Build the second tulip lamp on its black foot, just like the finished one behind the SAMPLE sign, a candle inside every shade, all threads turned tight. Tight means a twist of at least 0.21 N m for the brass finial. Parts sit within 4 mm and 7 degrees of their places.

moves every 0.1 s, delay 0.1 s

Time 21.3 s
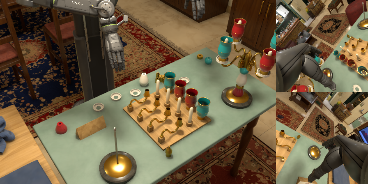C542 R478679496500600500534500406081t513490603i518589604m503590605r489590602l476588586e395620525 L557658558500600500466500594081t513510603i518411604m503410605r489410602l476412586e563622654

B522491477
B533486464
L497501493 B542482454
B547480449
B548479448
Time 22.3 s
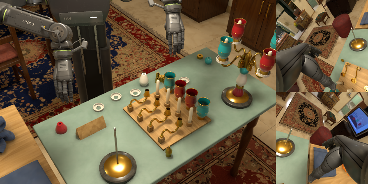C542 R435680453500600501508501400081t513490603i518589604m503590605r489590602l476588586e363620503 L527659492500600501492499600081t513510603i518411604m503410605r489410602l476412586e559623585

hold
hold
hold
hold
hold
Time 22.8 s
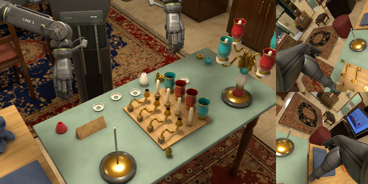C542 R437679453500600500509500400081t513490603i518589604m503590605r489590602l476588586e364620503 L528659494500600500491500600081t513510603i518411604m503410605r489410602l476412586e559622585

hold
hold
hold
hold
hold
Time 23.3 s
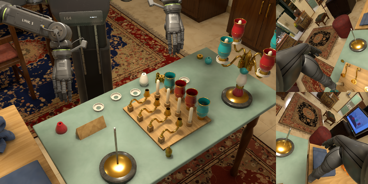C542 R437679454500600500509500400081t513490603i518589604m503590605r489590602l476588586e364620503 L528658494500600500491500600081t513510603i518411604m503410605r489410602l476412586e559622585

hold
Lm500502500
Li498500500m500517498r500511501l500503502
Li496500500m500540486r500539494l501520506
Li496500500m501547466r501552474l505547495
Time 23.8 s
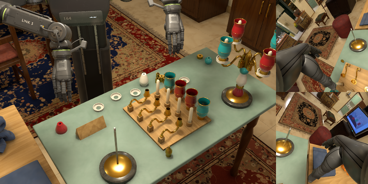C542 R436679453500600500509500400081t513490603i518589604m503590605r489590602l476588586e364620503 L528658493500600500491500600077t513510603i516411604m503430602r489425603l476418589e559622585

Li497500500m502534461r502541458l506551471
Lm502514472r502519461l504532461
Lm501503488r500503478l501509471
Lr501500492l500500487
Lr500500498
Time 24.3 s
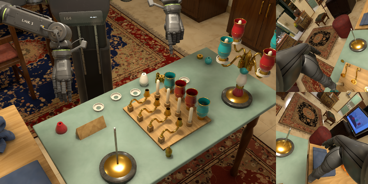C542 R436679453500600500509500400081t513490603i518589604m503590605r489590602l476588586e364620503 L528659493500600500491500600061t513511603i513411604m505464563r491466557l482468553e559622585

L502499501r500500499l500499498
L511500501500502500500
L525503500501506500500e504518503
L540509498502511500500e506530504
L549516496502517500500e506538500
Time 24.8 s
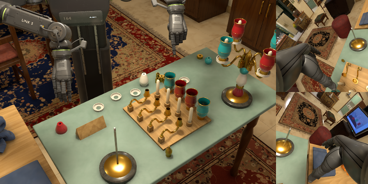C542 R436679453500600500509500400081t513490603i518589604m503590605r489590602l476588586e364620503 L534659493500600501496499600061t513511603i513411604m505464563r491466556l482467551e560628586

L549524494502523500500e505546494
L541530490500528500500e504549487
L530533487499530500500e501546479
L517530485498528499500e499538477
L507523487497522499500e498527480
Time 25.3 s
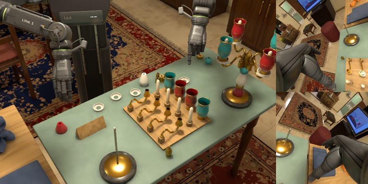C542 R437679453500600500509500400081t513490603i518589604m503590605r489590602l476588586e363620503 L550670488499600502531499595061t513511603i513411604m505464563r491466556l482467551e561645581

L501513492498514499500
hold
L499501500
hold
hold
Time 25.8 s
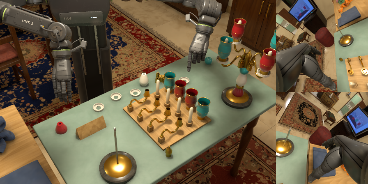C542 R436679453500600500509500400081t513490603i518589604m503590605r489590602l476588586e363621503 L551674486500600500542500591061t513511603i513411604m505464563r491466556l482467551e561649578

hold
hold
hold
L498498503
hold
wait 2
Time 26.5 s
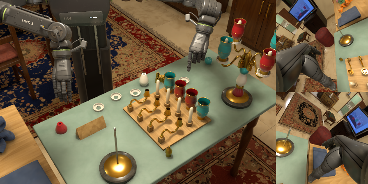C542 R436679453500600500509500400081t513490603i518589604m503590605r489590602l476588586e363621503 L551674486500600500542500591061t513511603i513411604m505464563r491466556l482467551e561648578

hold
L488505501500499501500t500497501i500503501
L475511502500498502500t500495501i500504501
L459519502500496504500
L448526502501494505500t500495501i500507501
L441530502501493507500t500495501l501500499
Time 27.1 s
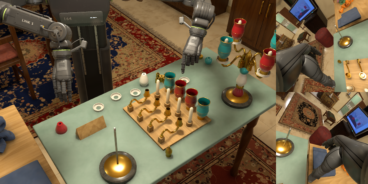C542 R436679453500600500509500400081t513490603i518589604m503590605r489590602l476588586e363621503 L541679486497600501539501592053t513505604i513417605m505464563r491466556l482467551e561648579

L437532502501493508500t500483502i500517502m500500498r500500498l501500498
L436532502500494508500t500497500i500501500m500500499r501500500l501500500
L435532502500494508500t500489501i500512501m500500498r500500499l500500499
L435532502501493507500t500507499i500493499m500500501r500500501l500500501
L435532502501493508500t500497500i500504500m499500500r499500500l500501500
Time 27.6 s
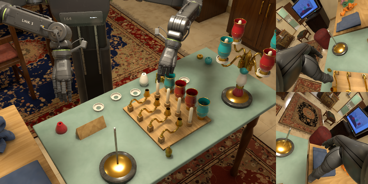C542 R436679453500600500509500400081t513490603i518589604m503590605r489590602l476588586e364621503 L516692486487599501530503595036t513494606i513429607m505464561r492466555l482467549e559656576

L435532502501493508500t501488499i501512499m500500498r500500498l500500498
L435532502500493508500t501479498i501521498l501500498
L435533502500493507500t500508499i500490499m500500501r500500501l500500501
L435533502501493507500t499516499r500500502l500500501
L435532502501493507500l500500502
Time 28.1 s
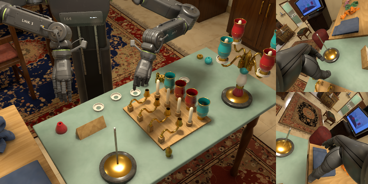C542 R436679453500600500509500400081t513490603i518589604m503590605r489590602l476588586e364621503 L491705487477597501520504598036t513494605i513427606m505464561r491466555l482467549e552674567

L435532502501493507500
L435532502500493507500
L435532502500493507500
L435532502500493507500
L435532502500493507500
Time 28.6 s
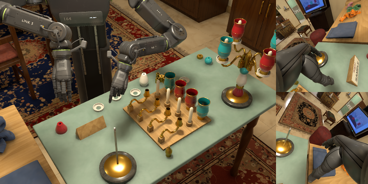C542 R436679453500600500509500400081t513490603i518589604m503590605r489590602l476588586e364621503 L465718487468595500510504599046t513501604i513421606m505464562r492466555l482467550e537693560

L436533502501493507500
L436533502501493507500
L436534502501493507500
L436534502500493507500
L436534502500493507500
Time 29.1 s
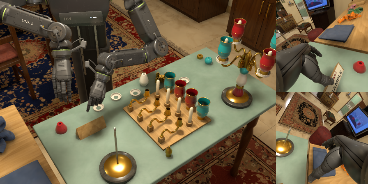C542 R436679453500600500509500400081t513490603i518589604m503590605r489590602l476588586e364621503 L440731487459591498500502600046t513501604i513421606m505464562r492466555l482467550e515708559

L436533502500493507500
L436534503501493507500
L438534503501493507500
L444534503501494507500e449507506
L454534502500495506500
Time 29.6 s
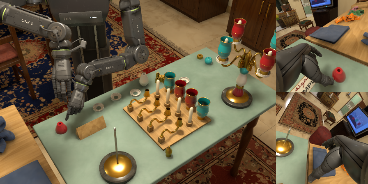C542 R436679453500600500509500400081t513490603i518589604m503590605r489590602l476588586e364620503 L414745487450587495491501600046t513501604i513421606m505464562r492466555l482467550e492715562

L470534502
L484531502
L495523501
hold
hold
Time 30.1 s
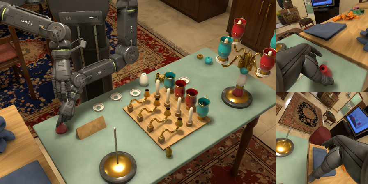C542 R436679453500600500509500400081t513490603i518589604m503590605r489590602l476588586e364620503 L406755487448585493488500599046t513501604i513421606m505464562r492466555l482467550e484716563

hold
L501500501
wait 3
L502500500
hold
hold
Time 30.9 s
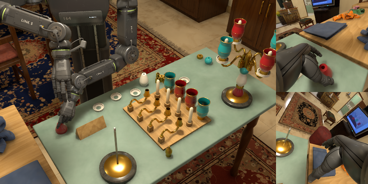C542 R436679453500600500509500400081t513490603i518589604m503590605r489590602l476588586e364620503 L407756487448585493488500599046t513501604i513421606m505464562r492466555l482467550e484716563

hold
hold
L502507501500499500500
L503515501
L503523501
L502527501t500497500i500502500
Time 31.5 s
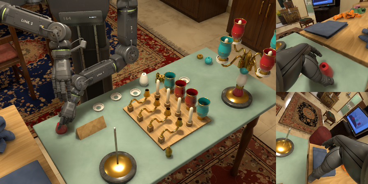C542 R436679453500600500509500400081t513490603i518589604m503590605r489590602l476588586e364620503 L407760487448585493487500599046t513501604i513421606m505464562r492466555l482467550e484716564

L501527501t500491500i500508500
L501524501t500488500i500511500
L500516501t500490500i500510500
Lt500495500i500503500l500500499
Lt500492500i500509500m500500498r500500498l500500498
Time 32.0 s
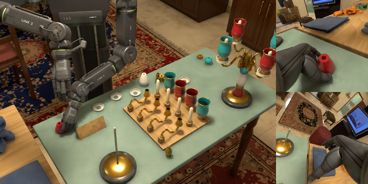C542 R436679453500600500509500400081t513490603i518589604m503590605r489590602l476588586e364620503 L408768487448585493487501599032t513491604i513429606m505464561r492466555l482467550e482716564

Lt500485498i501516498m500500497l501500498
L500502501t500484498i501517498r500500497l501500498
Lt500482497i501519497m500500497l501500498
Li501519497r500500498
L500499501t500482497m500500497r500500498l500500498
L500490502r500500498e506500496
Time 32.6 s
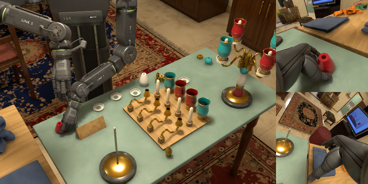C542 R436679453500600500509500400081t513490603i518589604m503590605r489590602l476588586e364620503 L408768487448585493487501599030t513489604i513431605m505463557r492466552l482467547e481716564

L501478502e509500496
L505466501m500500498r500500498l500499498
L512460501500499501500
L527459501500497501500
L542460502500496500500t502481497m500499499r500499498l500499499
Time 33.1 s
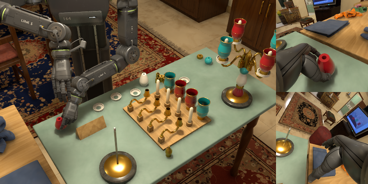C542 R436679453500600500509500400081t513490603i518589604m503590605r489590602l476588586e364620503 L411757487448585492486500599030t512489604i512431605m505463554r492466549l482466544e487716564

L555462502500495500500
L562463502500494500500e548494509
L564463502500493500500e549491509
L564463502500493500500e549489508
L564463502500493500500m500500499r500499499l500500499e548487509
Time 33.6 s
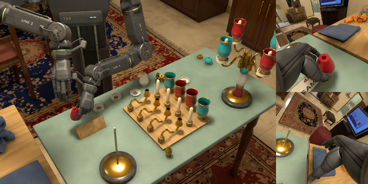C542 R436679453500600500509500400081t513490603i518589604m503590605r489590602l476588586e364620503 L434742487448585488478500597030t512489604i512431605m505462553r492465548l482465543e505714569

L563463501500493500500e547484508
L562462497500493500500
L559460490500493500500
L553459478500492499500
L546458467500492500500
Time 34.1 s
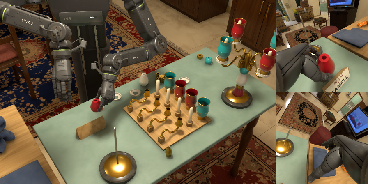C542 R436679453500600500509500400081t513490603i518589604m503590605r489590602l476588586e364620503 L458727484450585483468500595030t512489604i512431605m505462552r492465547l481465542e522708570

L535459455500492500500
L526460448500493500500
L519461443500493499500
L516461441500493499500e489482447
L514461440499493500500e486479447
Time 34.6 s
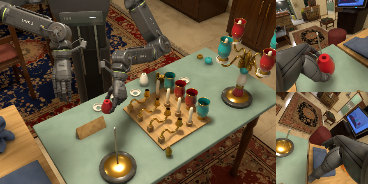C542 R436679453500600500509500400081t513490603i518589604m503590605r489590602l476588586e364620503 L469713464452585479459499591030t512489604i512431605m505462552r492465547l481465542e521702554

L514462440499493500500e485476448
L514462440499493500500
L513464441499493500500
L512474449499493500500
L509488459499494500500
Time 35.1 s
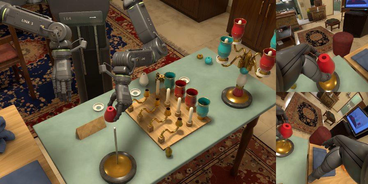C542 R436679453500600500509500400081t513490603i518589604m503590605r489590602l476588586e364620503 L475699440454585475451499587030t512489604i512431605m505462552r492465547l481465542e515692535

L506504474
L503515487
L501516496
hold
hold
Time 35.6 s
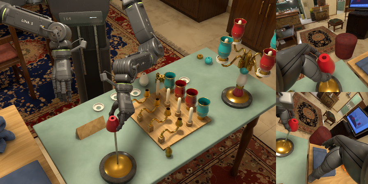C542 R436679453500600500509500400081t513490603i518589604m503590605r489590602l476588586e363620503 L476703433455585473448500586030t512489604i512431605m505462552r492465547l481465542e512691532

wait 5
L499498502
hold
hold
hold
hold
L501499502500500501500
L503501503499500503500
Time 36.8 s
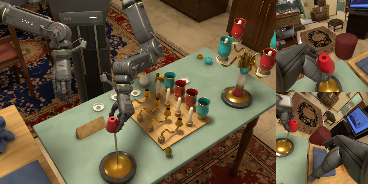C542 R436679453500600500509500400081t513490603i518589604m503590605r489590602l476588586e363620503 L476703433455585473448500586030t512489604i512431605m505462552r492465547l481465542e512691532

L503503503t503481497r499499500
L502504503
L501505502
L500506501
L500504501
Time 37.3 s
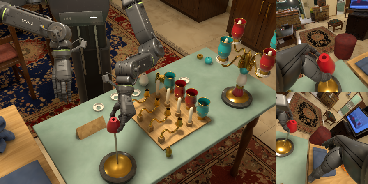C542 R436679453500600500509500400081t513490603i518589604m503590605r489590602l476588586e363620503 L477704434452583472448499586030t513490604i512431605m505462552r491464547l481465542e513692534

hold
hold
hold
L500512502
L500527502
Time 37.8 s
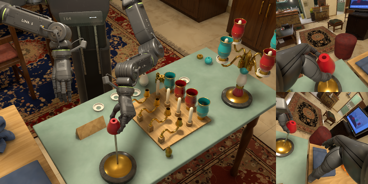C542 R436679453500600500509500400081t513490603i518589604m503590605r489590602l476588586e363620503 L477706433453583472448499586030t513490604i512431605m505462552r491464547l481465542e513693534

L499547501
L500561501e492513511
L500569501e490514510
L500573502e487513509
L500575503e483512505
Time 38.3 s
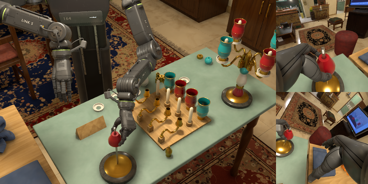C542 R436679453500600500509500400081t513490603i518589604m503590605r489590602l476588586e364620503 L477729433452583472448499586030t513490604i512431605m505462552r491464547l481465542e510698538

L500574502
L500568502
L500559502t500486498i501514498
L500544503t500495500i500505500
L500530503t500501500i500499500
